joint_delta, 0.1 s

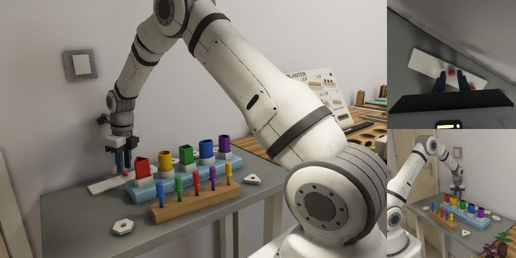R joints -8 42 88 4 43 -25, 683 99 41, 11 6 -99, 51 -86 0, 27. Torso joints 452. Base. Camera -94 346 409, 79 -54 -31, -58 -81 -6

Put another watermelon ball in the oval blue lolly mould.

R501511504502484497500
